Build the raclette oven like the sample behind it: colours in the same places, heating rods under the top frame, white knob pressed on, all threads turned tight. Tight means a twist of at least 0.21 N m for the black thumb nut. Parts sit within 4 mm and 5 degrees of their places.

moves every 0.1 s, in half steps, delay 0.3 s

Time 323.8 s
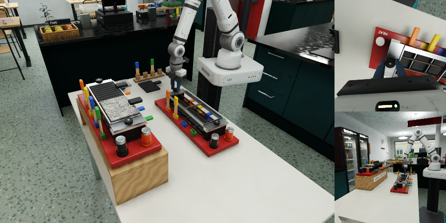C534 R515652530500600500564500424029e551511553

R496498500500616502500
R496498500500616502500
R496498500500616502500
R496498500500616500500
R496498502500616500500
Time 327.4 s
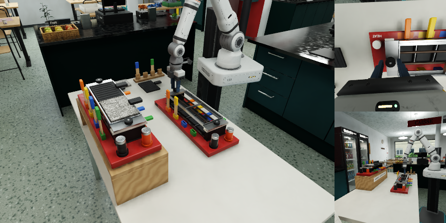C534 R514652530500600500571500429038e551511553

R500500500500384500500
R500500500500384500500
R500500500500384502500
R500500500500384502500
R502500500500400500486
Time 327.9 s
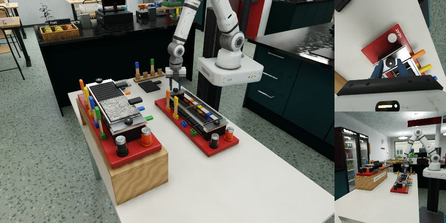C534 R514652530501600500597500524038e551511553

R500500500500476500500
R500500500500560500500
R498500500500606500500
R500500500500616500500
R500498498500616500494
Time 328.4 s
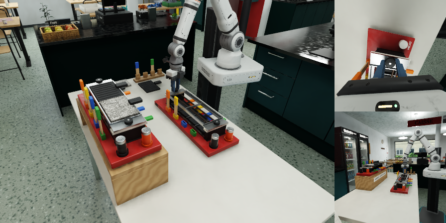C534 R515652530500600500579500562028e551511553

R498498498500616500500
R498498498500616500500
R498498498500616500500
R498498498500616500500
R498498498500616500500
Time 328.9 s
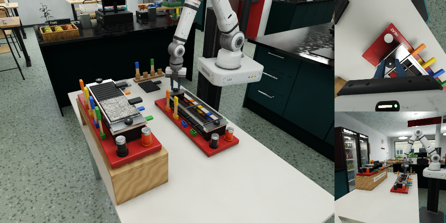C534 R515652530500600500594500465027e551511553

R496498498500616500500
R496498498500616500500
R496498500500616500500
R496498500500614500500
R496498500500614500500
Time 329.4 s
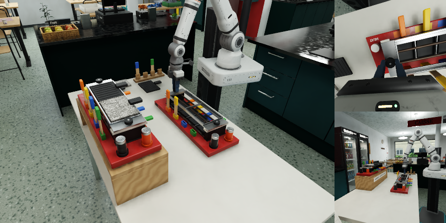C534 R515652530500600500519500402027e551511553

R496498500500616500500
R496498502500616500500
R496498502500616500500
R496498502500616500500
R496498502500616500500
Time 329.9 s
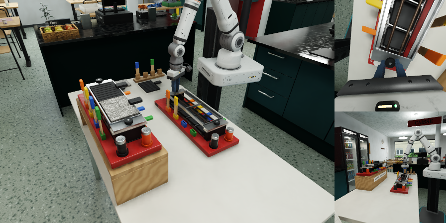C534 R515652530500600500426500432027e551511553

R498498502502616500500
R498498502502616500500
R498498502500616500500
R498498502500608500500
R500498502500570500500
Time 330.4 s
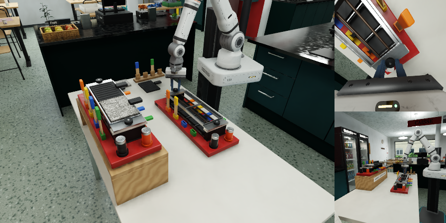C534 R515652530500600500404500528027e551511552

R500498502500528500500
hold
hold
R500498502500454500511
R500498502500410500500
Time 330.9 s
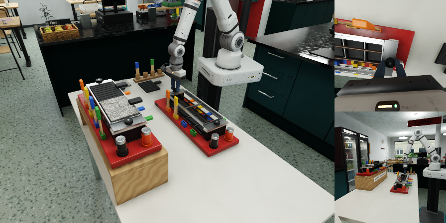C534 R514652530500600500430500572027e551511553

R500498502500386500500
R500498500500384500500
R500500500500384500500
R500500500500384500500
R500500500500384500500
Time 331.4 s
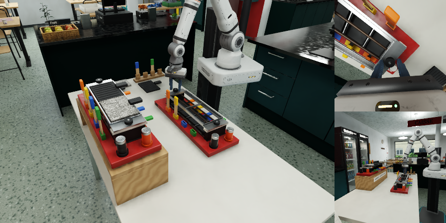C534 R514652530500600500400500509038e551511553

R500500500500384500500
R500500500500384500500
R500500500500384500500
R500498500500384500500
R500498500500384500500
